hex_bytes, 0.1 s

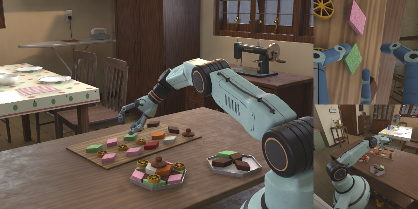R -120 486 1512, -67 74 3, -32 -33 89, 62, tips 0 -39 146, 33 19 146, -34 20 146. Base. Camera 551, 0 25 97, 100 1 0

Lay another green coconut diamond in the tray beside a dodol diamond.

7DD7FA825800800800900800800800800800800800800800800800800
